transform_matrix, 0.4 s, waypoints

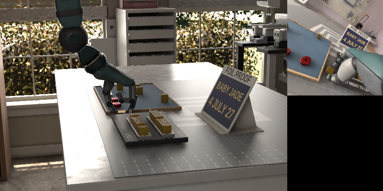R 98 -536 30, 18 -4 -98, -21 -98 0, 18, tips 15 24 124, 15 71 126, 6 43 74. Base. Camera -1170 -365 348, 96 -18 -22, -19 -98 -2
matrix: 0.960 -0.215 0.181 0.098 -0.211 -0.977 -0.040 -0.536 0.186 0.000 -0.983 0.030; gripper: 0.018; thumb: 0.015 0.024 0.124; index: 0.015 0.071 0.126; middle: 0.006 0.043 0.074
base: 0.000 0.000 0.000

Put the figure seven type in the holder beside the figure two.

matrix: 0.956 -0.225 0.190 0.098 -0.221 -0.974 -0.042 -0.536 0.194 -0.002 -0.981 0.020; gripper: 0.011; thumb: 0.015 0.028 0.124; index: 0.015 0.064 0.126; middle: 0.006 0.043 0.075
